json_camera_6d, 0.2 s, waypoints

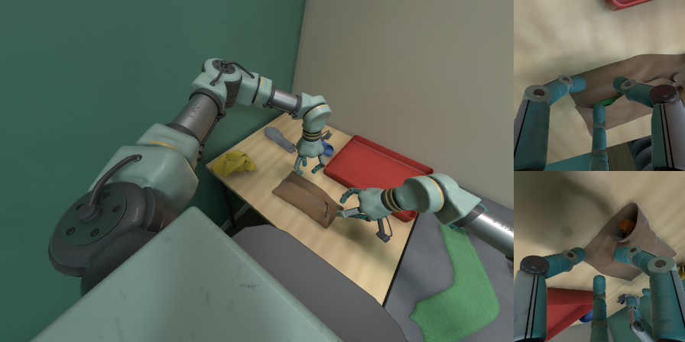R 300 130 584, -33 34 88, -78 -63 -4, 40, tips 0 -28 147, 24 14 146, -24 14 147. L 197 -10 680, 10 70 71, 88 27 -40, 39, tips 0 28 147, 24 -14 146, -24 -14 146. Base. Camera 590, 0 -64 -77
{"right": {"position": [0.300, 0.130, 0.584], "rotation": [-0.540, 0.697, -0.472, -0.775, -0.630, -0.044], "gripper": 0.040, "thumb": [0.000, -0.028, 0.147], "index": [0.024, 0.014, 0.146], "middle": [-0.024, 0.014, 0.147]}, "left": {"position": [0.197, -0.010, 0.680], "rotation": [0.472, -0.662, 0.583, 0.876, 0.274, -0.398], "gripper": 0.039, "thumb": [0.000, 0.028, 0.147], "index": [0.024, -0.014, 0.146], "middle": [-0.024, -0.014, 0.146]}, "base": [0.000, 0.000, 0.000]}

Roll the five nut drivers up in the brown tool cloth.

{"right": {"position": [0.307, 0.121, 0.584], "rotation": [-0.407, 0.773, -0.487, -0.875, -0.482, -0.034], "gripper": 0.040, "thumb": [0.000, -0.028, 0.147], "index": [0.024, 0.014, 0.146], "middle": [-0.024, 0.014, 0.147]}, "left": {"position": [0.197, -0.010, 0.679], "rotation": [0.472, -0.662, 0.583, 0.875, 0.274, -0.398], "gripper": 0.039, "thumb": [0.000, 0.028, 0.147], "index": [0.024, -0.014, 0.146], "middle": [-0.024, -0.014, 0.146]}, "base": [0.000, 0.000, 0.000]}
